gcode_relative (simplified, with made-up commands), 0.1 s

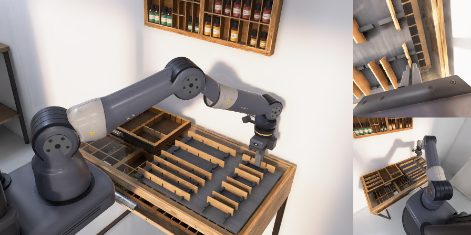R 621 -341 28, 0 0 -100, 100 -1 0, 4. Base. Camera -343 -670 780, 70 50 -51, 60 -80 3

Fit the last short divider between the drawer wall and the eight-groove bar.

G91 G1 X0.1 Y0.0 Z2.6 A0.0 B0.0 C0.0 S0.3
